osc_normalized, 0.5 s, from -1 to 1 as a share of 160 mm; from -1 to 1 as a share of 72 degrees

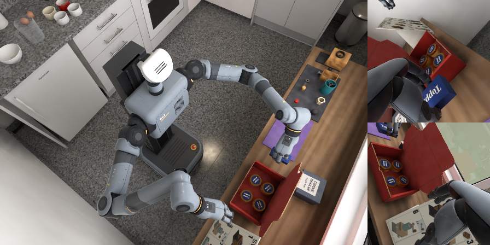R 544 -263 250, 12 -17 -98, 84 54 1, 96, tips 17 -13 122, 29 106 123, 6 107 125, -18 107 121. L 652 154 112, 27 -3 -96, -3 100 -4, 40, tips 17 -17 124, 26 -73 125, 6 -73 124, -13 -42 56. Base. Camera 536 -339 1175, -31 30 -90, 79 61 -6

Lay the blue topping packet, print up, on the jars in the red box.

[0.000, 0.000, 0.000, 0.000, 0.000, 0.000, -1.00, 0.000, 0.000, 0.000, 0.000, 0.000, 0.000, 0.000, 0.000, 0.000, 0.000, 0.000, 0.000, 0.033, -0.680, -0.022, -0.001, -0.001, 0.015, 0.48, 0.000, 0.000, 0.000, 0.000, 0.000, 0.000, 0.000, 0.000, 0.000, 0.000, 0.000, 0.000, 0.000, 0.000, 0.000]
